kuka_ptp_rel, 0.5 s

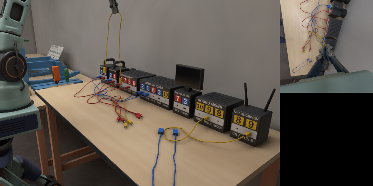R joints -30 18 -24 55 5 92 73, 557 116 478, 29 -1 -96, 86 43 26, 2. Torso joints 316. Base. Camera -70 -896 415, 58 75 -30, 79 -61 0

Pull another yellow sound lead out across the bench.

GRIP(0.0)
